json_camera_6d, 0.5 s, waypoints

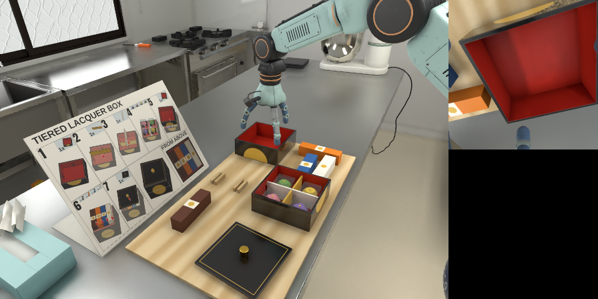R 138 -67 994, 4 85 53, -19 -51 84, 142, tips 0 -82 146, 70 40 146, -71 41 146. Base. Camera 553, -4 -87 -50
{"arm": {"position": [0.138, -0.067, 0.994], "rotation": [-0.981, 0.132, -0.140, -0.188, -0.511, 0.839], "gripper": 0.142, "thumb": [0.000, -0.082, 0.146], "index": [0.070, 0.040, 0.146], "middle": [-0.071, 0.041, 0.146]}, "base": [0.000, 0.000, 0.000]}

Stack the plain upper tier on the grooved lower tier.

{"arm": {"position": [0.138, -0.071, 1.008], "rotation": [-0.974, 0.146, -0.171, -0.221, -0.479, 0.849], "gripper": 0.118, "thumb": [0.000, -0.067, 0.147], "index": [0.057, 0.033, 0.147], "middle": [-0.057, 0.033, 0.147]}, "base": [0.000, 0.000, 0.000]}
